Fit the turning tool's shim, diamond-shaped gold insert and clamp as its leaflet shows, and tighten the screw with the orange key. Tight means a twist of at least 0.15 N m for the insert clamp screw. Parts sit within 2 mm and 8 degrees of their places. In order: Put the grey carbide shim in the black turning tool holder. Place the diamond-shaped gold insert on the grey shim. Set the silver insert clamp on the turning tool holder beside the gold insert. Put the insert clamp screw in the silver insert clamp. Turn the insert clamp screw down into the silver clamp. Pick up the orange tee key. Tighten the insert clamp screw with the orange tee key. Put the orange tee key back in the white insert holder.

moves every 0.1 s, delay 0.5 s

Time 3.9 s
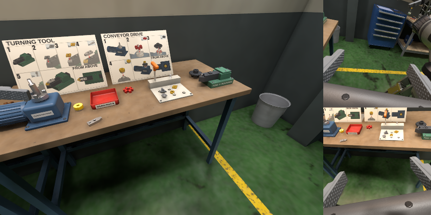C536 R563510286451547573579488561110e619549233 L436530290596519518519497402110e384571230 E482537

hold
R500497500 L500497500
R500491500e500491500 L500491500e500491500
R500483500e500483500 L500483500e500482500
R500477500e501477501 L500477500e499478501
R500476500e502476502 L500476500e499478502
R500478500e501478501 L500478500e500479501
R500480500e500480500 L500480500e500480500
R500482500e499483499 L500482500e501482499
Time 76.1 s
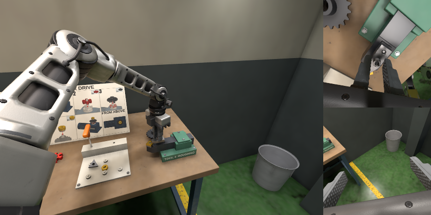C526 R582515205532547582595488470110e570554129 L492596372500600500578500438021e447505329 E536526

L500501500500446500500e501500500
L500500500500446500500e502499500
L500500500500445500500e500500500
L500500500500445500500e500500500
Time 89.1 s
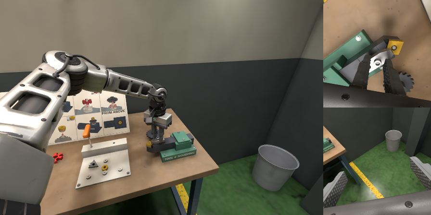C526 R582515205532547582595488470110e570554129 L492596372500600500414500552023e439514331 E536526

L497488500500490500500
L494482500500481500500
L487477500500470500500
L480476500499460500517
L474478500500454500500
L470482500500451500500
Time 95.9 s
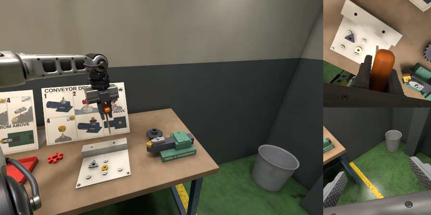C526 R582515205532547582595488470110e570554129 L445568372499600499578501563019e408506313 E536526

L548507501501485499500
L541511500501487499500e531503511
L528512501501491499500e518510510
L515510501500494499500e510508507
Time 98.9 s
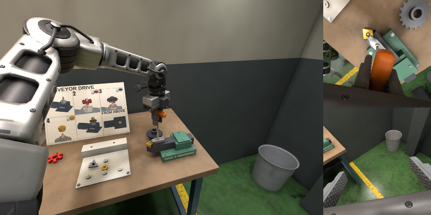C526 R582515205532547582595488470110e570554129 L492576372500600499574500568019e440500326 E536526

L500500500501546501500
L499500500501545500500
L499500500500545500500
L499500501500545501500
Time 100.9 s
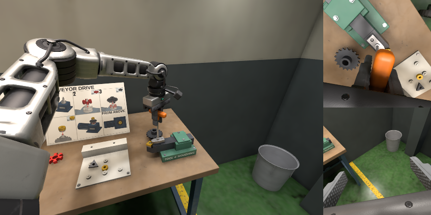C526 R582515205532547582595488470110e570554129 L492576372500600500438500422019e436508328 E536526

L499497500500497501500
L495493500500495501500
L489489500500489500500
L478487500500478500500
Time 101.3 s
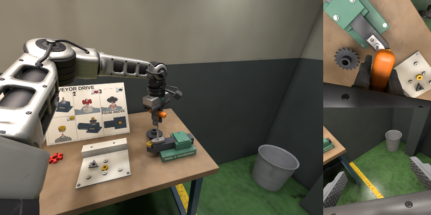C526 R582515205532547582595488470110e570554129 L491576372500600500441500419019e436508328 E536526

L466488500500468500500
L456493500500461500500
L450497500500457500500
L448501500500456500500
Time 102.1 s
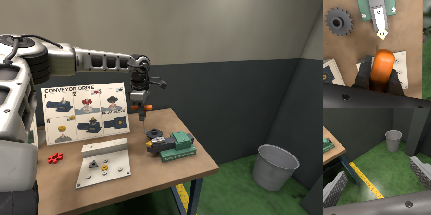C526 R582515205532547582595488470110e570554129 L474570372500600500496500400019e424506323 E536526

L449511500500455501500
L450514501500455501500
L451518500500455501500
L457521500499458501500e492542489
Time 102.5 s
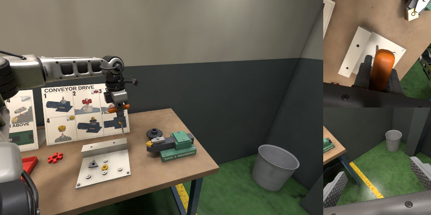C526 R582515205532547582595488470110e570554129 L450572372500600500561500420019e408513316 E536526

L465522500499463501500
L476517500500473501500
L487512500501484501500
L494506500500493501500
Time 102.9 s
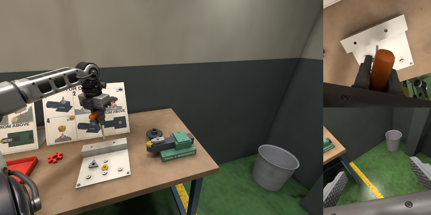C526 R582515205531547582595488470110e571554129 L426579372500600500599500486019e395536308 E536526

L498501500500498500500
hold
hold
L500501500
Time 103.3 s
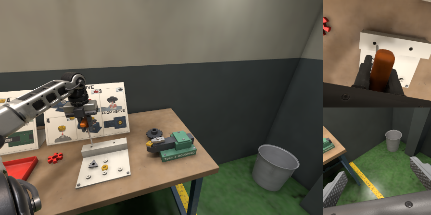C526 R582515205532547582595488470110e571554129 L415586372500600500596500528019e394546304 E536526

hold
L500503500
L500505500
L500508500
L500511500
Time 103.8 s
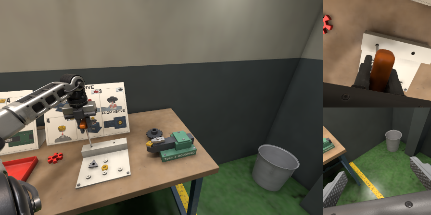C526 R582515205532547582595488470110e571554129 L414587372500600500595500530019e394546304 E536526

L500515500
L500517500
L500516500
L500513500
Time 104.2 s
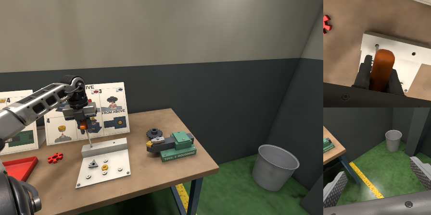C526 R582515205532547582595488470110e571554129 L414589372500600500596500530019e394547304 E536526

L500507500
L500503500
hold
L500501500
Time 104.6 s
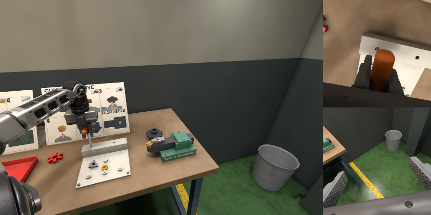C526 R582515205532547582595488470110e571554129 L414596372500600500596500530019e394549303 E536526

hold
hold
L500501500500500500521
hold
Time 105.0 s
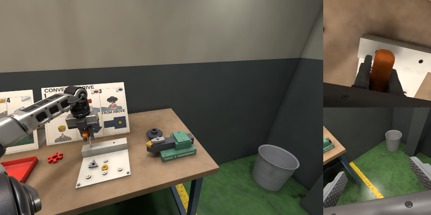C526 R582515205532547582595488470110e570554129 L414598372500600500596500530019e394550303 E536526

hold
hold
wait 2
L500495500
L500488500
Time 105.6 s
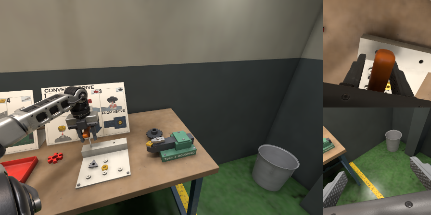C526 R582515205532547582595488470110e570554129 L414599372500600500596500530040e394550303 E536526

L500478500
L500469500
L501463499501500501500
L502462496504500501500
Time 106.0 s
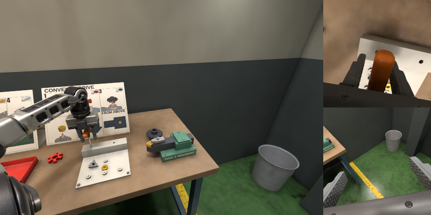C526 R582515205532547582595488470110e571554129 L414599372500600500596500530040e394550303 E536526

L504466491508500502500
L505473485512499504500e495516487
L507480479515499505500e492518480
L508485474516499505500e491519475
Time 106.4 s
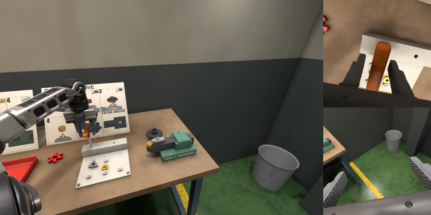C526 R582515205532547582595488470110e571554129 L414587372500600500596500530040e394547304 E536526

L509488471516498505500e491517473
L509490471516499506500e490512472
L509492473515499506500e490507473
L509494476513499504500e491503475
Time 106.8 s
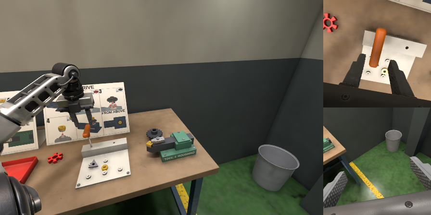C526 R582515205532547582595488470110e571554129 L416574368496599512595500530040e393551301 E536526

L507496483509500503500e493499482
L504498489506500502500e496499488
L502500495
hold
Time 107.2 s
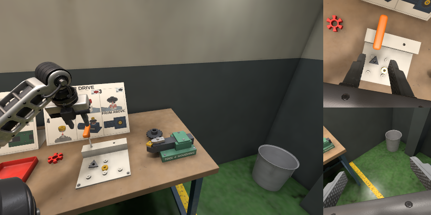C526 R582515205532547582595488470110e570554129 L420568356487592537595500532040e389558289 E536526

hold
hold
hold
hold
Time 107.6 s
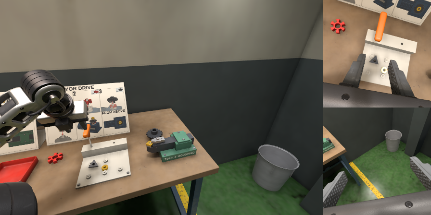C526 R582515205532547582595488470110e570554129 L423566347482584551594500533040e386559280 E536526

hold
hold
hold
hold
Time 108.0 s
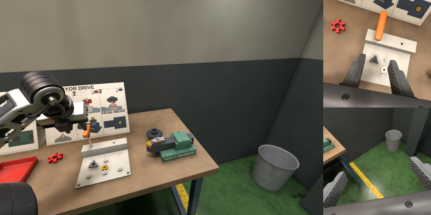C526 R582515205532547582595488470110e570554129 L423566348482584551594500533040e386559280 E536526

hold
hold
hold
hold
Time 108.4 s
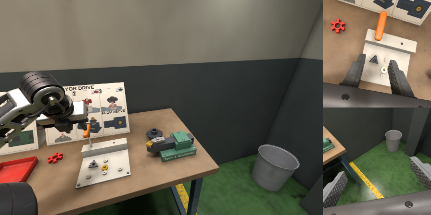C526 R582515205532547582595488470110e570554129 L423566348482584551594500533040e386559280 E536526

hold
hold
hold
hold
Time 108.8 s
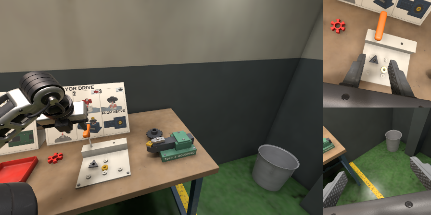C526 R582515205532547582595488470110e570554129 L423566348482584551594500533040e386559280 E536526

done
